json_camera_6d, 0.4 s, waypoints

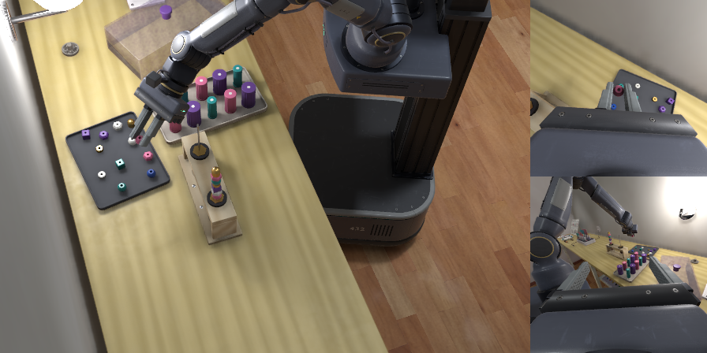R 76 -614 1868, -39 82 -42, -92 -31 24, 110. L -272 -85 1683, -53 81 25, -74 -58 34, 20. Base. Camera 1537, 3 -54 -84
{"right": {"position": [0.076, -0.614, 1.868], "rotation": [-0.062, -0.482, -0.874, -0.920, -0.313, 0.238], "gripper": 0.110}, "left": {"position": [-0.272, -0.085, 1.683], "rotation": [-0.422, 0.003, -0.907, -0.737, -0.583, 0.341], "gripper": 0.020}, "base": [0.000, 0.000, 0.000]}

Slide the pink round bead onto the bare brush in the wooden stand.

{"right": {"position": [0.076, -0.614, 1.868], "rotation": [-0.061, -0.482, -0.874, -0.920, -0.313, 0.237], "gripper": 0.110}, "left": {"position": [-0.150, -0.121, 1.634], "rotation": [-0.345, 0.062, -0.937, -0.832, -0.481, 0.275], "gripper": 0.017}, "base": [0.000, 0.000, 0.000]}
